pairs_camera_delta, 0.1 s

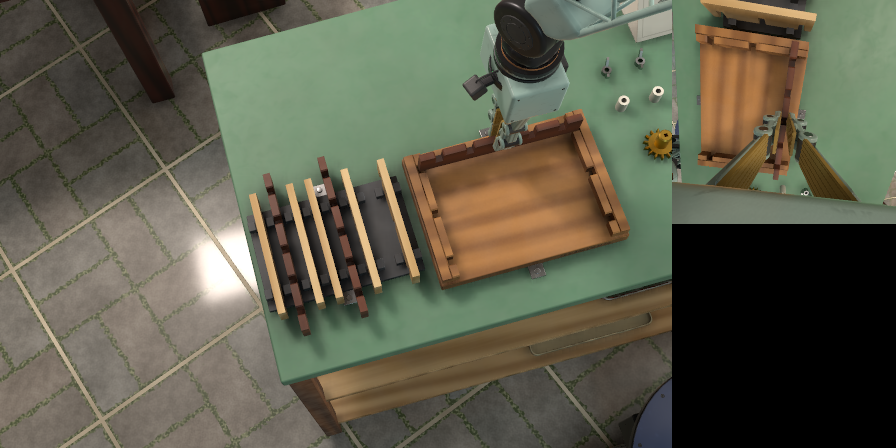R 264 -143 1402, 4 35 94, -26 -90 35, 11. Camera 2228, -7 -34 -94

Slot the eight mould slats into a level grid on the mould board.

position x=-1 y=+2 z=+5 rotation rx=+0.4 ry=+0.9 rz=-0.3 grip=-11
